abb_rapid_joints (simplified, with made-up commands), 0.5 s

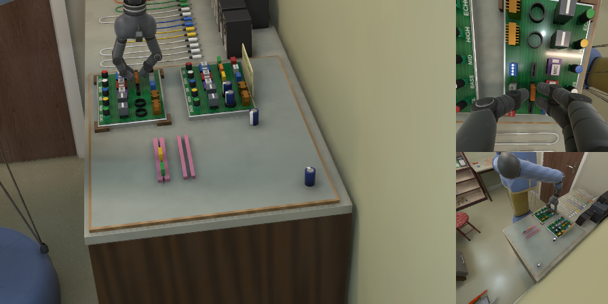R joints 108 10 -110 112 -68 15 1, 605 98 69, -7 -1 -100, -98 -16 7, 13, tips 0 -18 176, 15 18 178, -15 18 178. Torso joints 607. Base. Camera 878 -1715 1112, -1 81 -59, 100 0 -3
MoveAbsJ [108.4,10.2,-110.1,111.7,-68.2,14.5,1.0], v10, fine, tool0;
g_MoveTo 13.3;
Set_thumb [0.0,-17.7,175.6];
Set_index [15.2,18.4,177.5];
Set_middle [-15.2,17.9,177.7];
Set_torso [607.0];
Set_base [0.0,0.0,0.0];

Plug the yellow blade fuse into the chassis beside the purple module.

MoveAbsJ [110.8,17.7,-111.8,115.2,-68.5,14.4,-3.5], v200, fine, tool0;
g_MoveTo 15.6;
Set_thumb [0.0,-19.8,177.0];
Set_index [15.2,18.4,178.5];
Set_middle [-15.2,17.8,177.8];
